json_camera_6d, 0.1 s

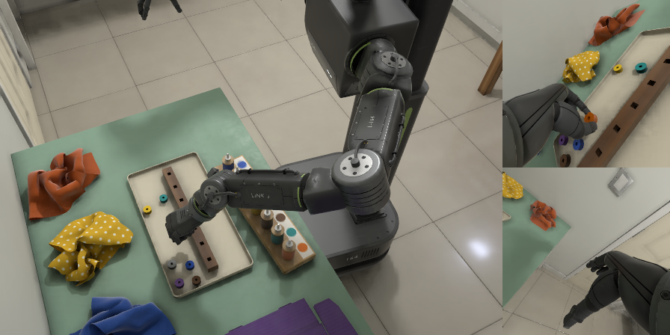R -249 -429 1361, 0 61 79, -96 23 -17, 81, tips 13 -10 103, 18 89 104, 3 90 105, -11 90 102, -24 88 86. L -161 157 1159, 0 61 79, 98 -15 12, 6, tips 13 -27 104, 13 -53 105, 6 -37 60, -9 -34 53, -18 -33 48. Base. Camera 1065, 0 -61 -79
{"right": {"position": [-0.249, -0.429, 1.361], "rotation": [0.288, 0.759, -0.584, -0.958, 0.229, -0.174], "gripper": 0.081, "thumb": [0.013, -0.010, 0.103], "index": [0.018, 0.089, 0.104], "middle": [0.003, 0.090, 0.105], "ring": [-0.011, 0.090, 0.102], "little": [-0.024, 0.088, 0.086]}, "left": {"position": [-0.161, 0.157, 1.159], "rotation": [-0.195, -0.779, 0.596, 0.981, -0.152, 0.122], "gripper": 0.006, "thumb": [0.013, -0.027, 0.104], "index": [0.013, -0.053, 0.105], "middle": [0.006, -0.037, 0.060], "ring": [-0.009, -0.034, 0.053], "little": [-0.018, -0.033, 0.048]}, "base": [0.000, 0.000, 0.000]}

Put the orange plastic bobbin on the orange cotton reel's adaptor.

{"right": {"position": [-0.248, -0.429, 1.360], "rotation": [0.288, 0.759, -0.583, -0.958, 0.228, -0.176], "gripper": 0.081, "thumb": [0.013, -0.010, 0.103], "index": [0.018, 0.089, 0.104], "middle": [0.003, 0.090, 0.105], "ring": [-0.011, 0.090, 0.102], "little": [-0.024, 0.088, 0.086]}, "left": {"position": [-0.106, 0.148, 1.131], "rotation": [-0.178, -0.781, 0.598, 0.984, -0.142, 0.108], "gripper": 0.000, "thumb": [0.014, -0.040, 0.100], "index": [0.015, -0.040, 0.101], "middle": [0.005, -0.037, 0.058], "ring": [-0.009, -0.034, 0.051], "little": [-0.017, -0.033, 0.047]}, "base": [0.000, 0.000, 0.000]}
